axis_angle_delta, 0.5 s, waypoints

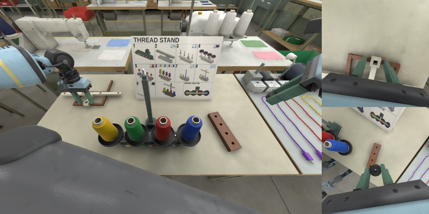R 493 -221 1003, 12 23 -97, 88 -47 0, 29. L 438 498 794, -17 -5 -98, -30 95 0, 47. Base. Head 17 53. Camera 210 22 1220, 57 17 -80, 29 -96 0

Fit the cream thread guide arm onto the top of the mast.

right position: 0.0 0.0 0.0; rotation: 0.11 -0.37 0.92 0.3; gripper: 1.4
left position: 0.0 0.0 -0.8; rotation: 0.16 -0.32 -0.94 0.4; gripper: 1.0
base: 0.0 0.0 0.0
head: -0.2 0.0
